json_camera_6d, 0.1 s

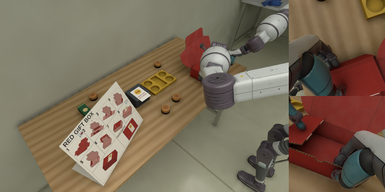R 577 -204 1359, -15 80 58, -71 -49 50, 0, tips 22 51 151, 30 67 153, 7 69 152. L 423 -160 1289, 33 5 94, 43 -89 -11, 56, tips 21 -23 153, 30 -96 154, 6 -102 155. Base. Camera 1697, -4 -69 -72
{"right": {"position": [0.577, -0.204, 1.359], "rotation": [-0.685, 0.333, -0.648, -0.712, -0.494, 0.499], "gripper": 0.000, "thumb": [0.022, 0.051, 0.151], "index": [0.030, 0.067, 0.153], "middle": [0.007, 0.069, 0.152]}, "left": {"position": [0.423, -0.160, 1.289], "rotation": [-0.838, -0.443, 0.318, 0.433, -0.895, -0.106], "gripper": 0.056, "thumb": [0.021, -0.023, 0.153], "index": [0.030, -0.096, 0.154], "middle": [0.006, -0.102, 0.155]}, "base": [0.000, 0.000, 0.000]}

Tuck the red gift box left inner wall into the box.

{"right": {"position": [0.578, -0.196, 1.367], "rotation": [-0.687, 0.336, -0.644, -0.712, -0.488, 0.505], "gripper": 0.000, "thumb": [0.025, 0.077, 0.139], "index": [0.029, 0.049, 0.145], "middle": [0.006, 0.063, 0.150]}, "left": {"position": [0.423, -0.160, 1.294], "rotation": [-0.811, -0.478, 0.336, 0.487, -0.871, -0.062], "gripper": 0.048, "thumb": [0.022, -0.028, 0.153], "index": [0.030, -0.092, 0.154], "middle": [0.006, -0.101, 0.154]}, "base": [0.000, 0.000, 0.000]}
